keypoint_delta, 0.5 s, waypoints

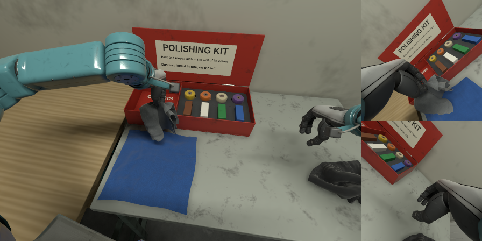R 361 405 297, 0 100 0, 10 0 99, 27, tips 15 26 124, 21 68 126, 4 68 125. L -63 355 382, 1 100 0, -15 1 -99, 0, tips 14 -43 122, 21 -57 125, 4 -59 124. Base. Head 20 49. Camera 1357, 0 75 66, 100 0 0

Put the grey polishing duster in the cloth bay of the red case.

R500500500500500504500500495i500500500m500500501 L453516522501500500500500500t503486494i499511496m500505498 B500500500
